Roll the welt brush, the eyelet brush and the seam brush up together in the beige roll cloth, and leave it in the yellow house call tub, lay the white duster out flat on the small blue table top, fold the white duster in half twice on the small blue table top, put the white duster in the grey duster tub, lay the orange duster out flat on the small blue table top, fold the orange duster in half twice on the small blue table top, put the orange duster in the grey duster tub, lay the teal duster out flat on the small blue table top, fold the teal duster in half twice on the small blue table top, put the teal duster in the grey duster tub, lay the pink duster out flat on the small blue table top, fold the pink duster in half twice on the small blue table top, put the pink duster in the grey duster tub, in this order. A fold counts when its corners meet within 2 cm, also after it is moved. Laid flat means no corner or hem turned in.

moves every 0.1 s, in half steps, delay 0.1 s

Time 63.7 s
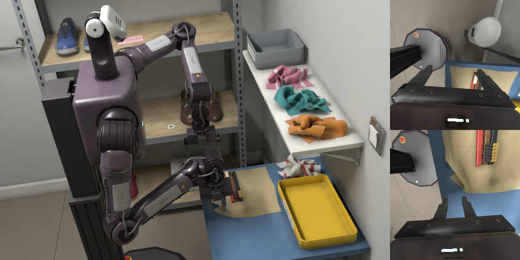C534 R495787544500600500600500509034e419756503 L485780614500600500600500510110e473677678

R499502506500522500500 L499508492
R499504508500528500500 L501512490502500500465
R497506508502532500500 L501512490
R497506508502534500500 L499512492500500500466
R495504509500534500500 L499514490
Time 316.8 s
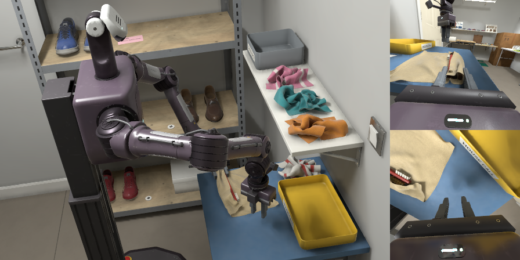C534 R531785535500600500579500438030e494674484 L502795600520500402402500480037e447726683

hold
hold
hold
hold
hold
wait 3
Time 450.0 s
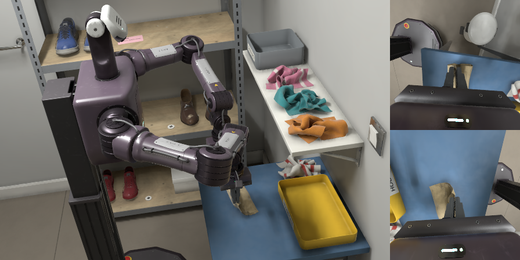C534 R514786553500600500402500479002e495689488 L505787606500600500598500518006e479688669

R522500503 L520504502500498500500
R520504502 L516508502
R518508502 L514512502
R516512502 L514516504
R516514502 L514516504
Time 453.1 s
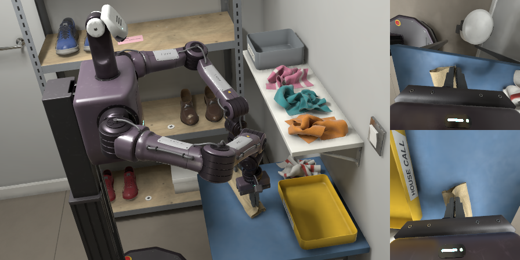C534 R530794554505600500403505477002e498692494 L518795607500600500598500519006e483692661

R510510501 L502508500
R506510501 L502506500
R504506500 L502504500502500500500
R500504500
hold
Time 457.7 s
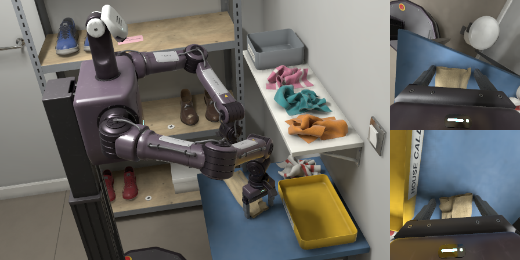C534 R533799551500600500414500449096e499692496 L513798604500600500592500540096e482695662

L498500500
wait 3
R498498500500500500497 L498500500500498498497
hold
hold
R498498502 L498500500500500500497
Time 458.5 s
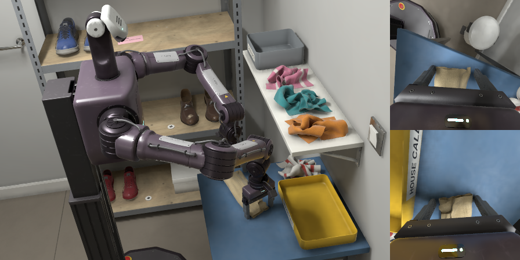C534 R533799551500600500414500449093e499692496 L513798604500600500591500541095e482695662

R498498502498500500497
L498500502500500498497
R498498500500500500497
L500500502500498500497
R498498500500500498497
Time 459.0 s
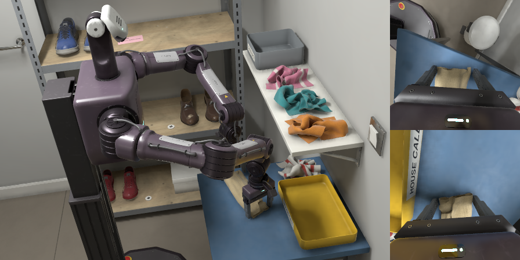C534 R533799551500600500414500449087e499692497 L513798604500600500591501541087e482695662

L498500500500500498497
R498498500500500500497
L498500500500500500497
R498498502500500500497 L498500500500500500500
L500500502500500498497
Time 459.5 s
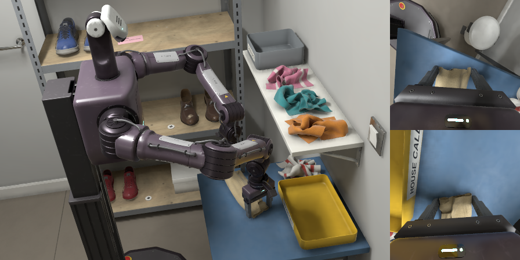C534 R533798551500600500414500449078e499692497 L513798604500600500591501541081e482695662

R498500500500500500497
L498500502500500500497
hold
hold
R498498500500500500497 L498500500500500498497
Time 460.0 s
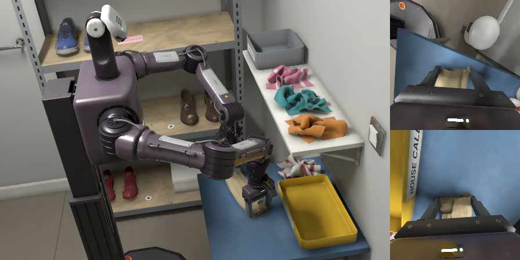C534 R533799551500600500414500449075e499692497 L513798604500600499591501541075e482695662

hold
R498498500500500500497 L498500500500500500497
hold
R498498500500500500497 L498500500500500498497
hold
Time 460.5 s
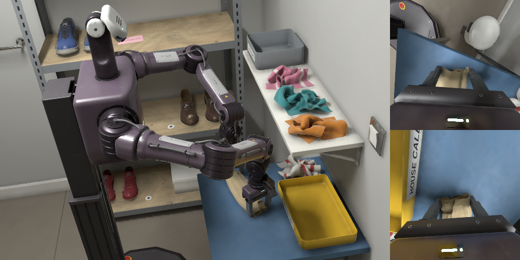C534 R533799551500600500414500449066e499692497 L512798604500600499591500541066e482695662

hold
R498498500500500500497 L500500502500500500497
hold
R500498500500500500497 L498500500500500500497
hold
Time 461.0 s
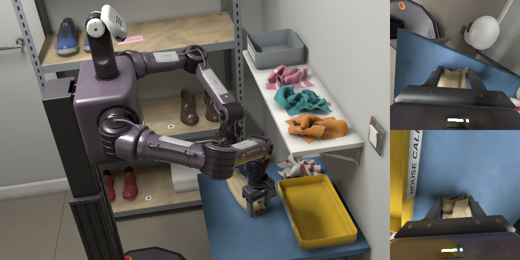C534 R533799551500600500414500449060e499692497 L513798604500600499591501541060e482695662

R498498502500500498497 L498500500500500498497
hold
hold
hold
R498500500500500500497 L498500500500500500497
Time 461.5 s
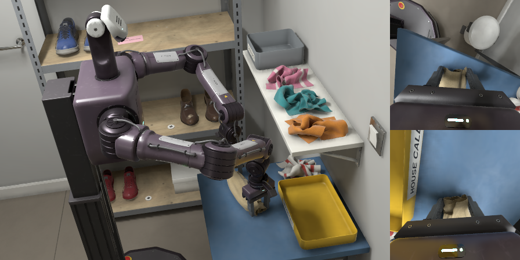C534 R533798551501600500414500449057e499692496 L513798604500600499591500541057e482695662

hold
R498498500500500500497 L498500502500500500497
hold
R498498500500500500497 L498500500500500500497
L498500500
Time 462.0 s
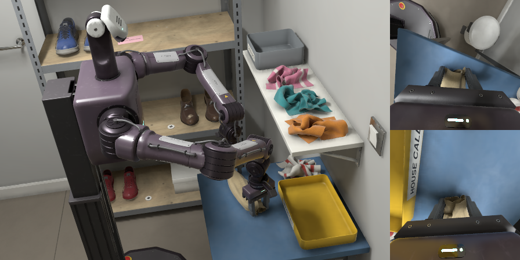C534 R533798551500600500414500449048e499692496 L512798604500600499591501541049e482695662

hold
R498500502500500500497 L498500500500500498497
hold
R498498500500500500497 L498500502500500500497
hold
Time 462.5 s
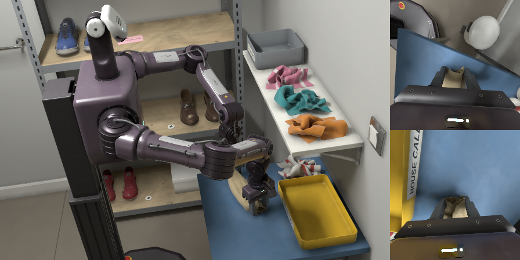C534 R533799551500600500414500449042e499692497 L512798604500600499591500541043e482695662

R498498500 L498500500500500500497
L498500500
R498498500500500500497 L498500500500500498497
hold
R498498500498500500497 L498500502500500500497
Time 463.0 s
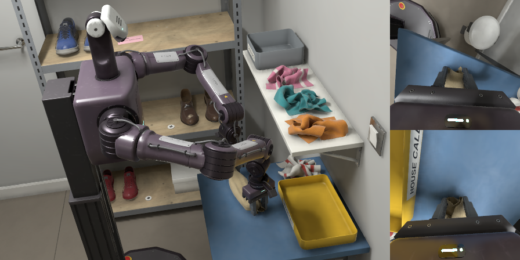C534 R533799551500600500414500449039e499692497 L512798604500600499591500541037e482695662

hold
R498498502500500500497
hold
R498500500500500500497 L498500500500500498497
L498500500500500498497
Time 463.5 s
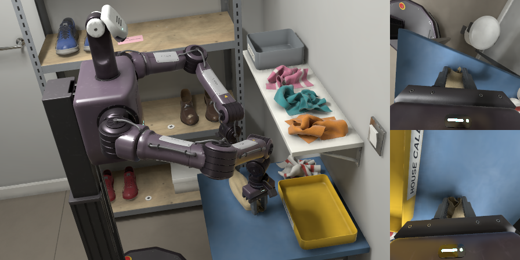C534 R533799551500600500414500449030e499692497 L512798604500600499591500541031e482695662

R498498500500500500497 L498500500500500500497
hold
R498498500
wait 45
R498498500500500500497 L498500500500500500497
hold
hold
L498500500500500498497
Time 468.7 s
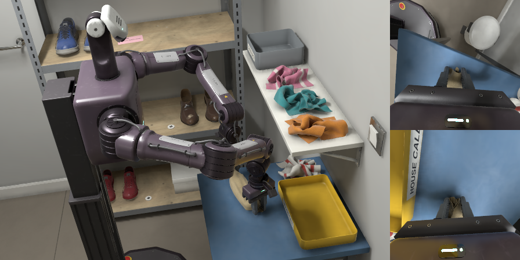C534 R533798551500600500414500449026e499692497 L512798604500600499591501540026e482695662

R498498500500500498497 L498500502500500498497
hold
R498500502500500500500 L500500502500500500497
R498500502
L498500500
